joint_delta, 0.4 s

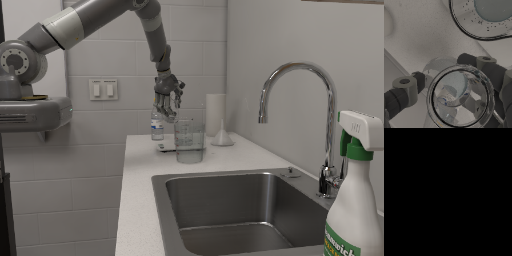R joints -3 51 58 96 131 -42 54, 548 499 1086, 22 40 -89, -72 -55 -42, 54, tips 0 -40 175, 30 20 178, 0 37 178, -30 29 178. Torso joints 885. Camera 369 -994 1229, 18 97 -16, 98 -18 0

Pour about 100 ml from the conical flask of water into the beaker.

R501500501501500500500486t500522495i500488496m500485497r500490498
